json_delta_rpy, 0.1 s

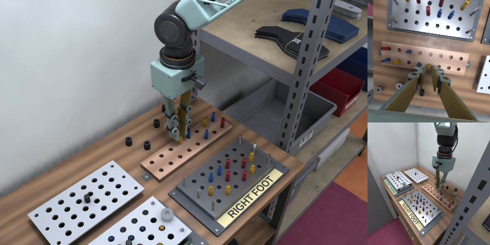R 833 516 920, -1 -1 -100, -20 98 0, 20. Base. Camera 153 950 1688, 61 -41 -68, -54 -84 1

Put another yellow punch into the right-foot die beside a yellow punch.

{"arm": {"position": {"x": -0.4, "y": 0.3, "z": -2.8}}}
